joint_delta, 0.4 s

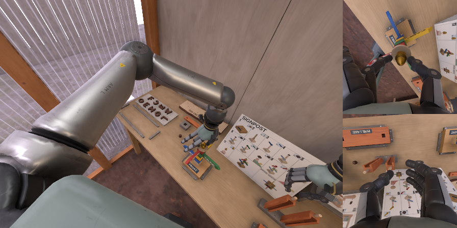R joints 109 69 -119 112 -76 14 66, 423 -358 290, -12 16 -98, 41 91 10, 27, tips 0 -23 145, 23 21 147, 0 22 147, -23 22 147. L joints 101 7 -116 92 -67 11 -63, 505 5 256, -2 2 -100, 54 -84 -3, 33, tips 0 26 145, 23 -103 129, 0 -24 147, -23 -100 131. Torso joints 928. Base. Camera 130 27 835, 64 26 -73, 37 -93 0

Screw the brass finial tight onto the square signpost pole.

R500500500500500500500501t500500500i500500500m500500500r500500500 L500500500501500500500479t500493498i500501501m500510497r500499499 B500500500
